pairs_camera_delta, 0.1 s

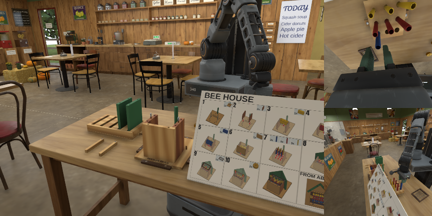R 366 11 878, 3 94 33, -91 -11 40, 26. Base. Camera 468, -3 -94 -33

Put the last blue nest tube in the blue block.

position x=+1 y=+2 z=+0 rotation rx=-0.1 ry=+0.0 rz=-0.1 | base forward=+0 left=+0 turn_left=+0.0
